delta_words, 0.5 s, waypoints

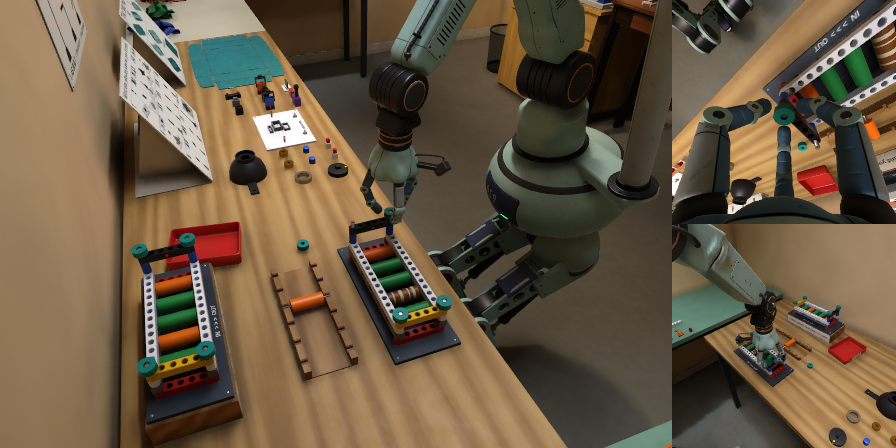R 92 578 743, 0 100 0, -78 0 -63, 34, tips 0 -25 146, 22 12 146, -22 13 146. Base. Camera 683, -2 64 77, 100 3 0

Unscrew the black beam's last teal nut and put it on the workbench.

R right 0 cw 66 open 1t500499500i499500500m500500500 B500500500
